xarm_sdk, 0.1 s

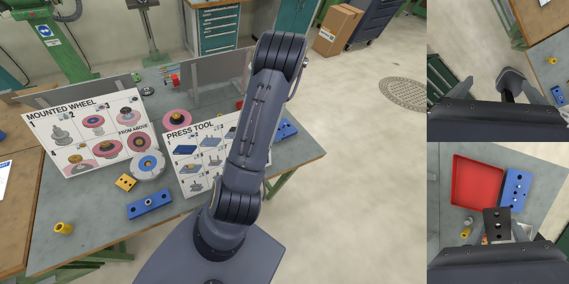R 199 -695 211, -1 1 -100, -99 16 1, 56. L 360 478 327, 0 0 -100, 42 -91 0, 110. Base. Head -52 55. Camera 17 -58 739, 36 -45 -82, -78 -62 0
right.set_servo_cartesian([199.1, -694.9, 210.7, 179.6, 0.3, -99.5])
right.set_gripper_position(432)
left.set_servo_cartesian([359.6, 478.3, 326.9, 180.0, -0.1, 25.1])
left.set_gripper_position(850)
base.move(0.0, 0.0, 0.0)
head.move(-51.7, 54.7)

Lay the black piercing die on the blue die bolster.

right.set_servo_cartesian([163.4, -720.2, 181.9, 179.6, -0.1, -105.9])
right.set_gripper_position(354)
left.set_servo_cartesian([359.5, 478.2, 327.1, 180.0, -0.1, 25.1])
